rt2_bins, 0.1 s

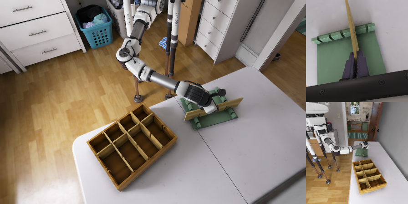R 748 295 815, -17 65 -74, 97 25 -1, 5. Base. Camera 1195 -25 1545, -55 1 -83, 3 100 -1

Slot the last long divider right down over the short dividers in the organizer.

0 128 128 138 128 128 128 255 128 128 128
